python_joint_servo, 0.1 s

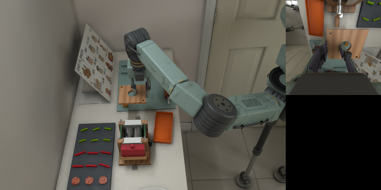R joints -28 113 81 93 66 97 31, 696 -193 910, 0 -1 -100, 99 -16 0, 35. Torso joints 530. Camera 781 599 1728, -8 -68 -73, -98 17 -5
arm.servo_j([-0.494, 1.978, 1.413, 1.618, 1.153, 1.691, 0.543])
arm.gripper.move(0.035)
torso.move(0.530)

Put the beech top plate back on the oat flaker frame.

arm.servo_j([-0.611, 1.982, 1.368, 1.626, 1.142, 1.732, 0.637])
arm.gripper.move(0.026)
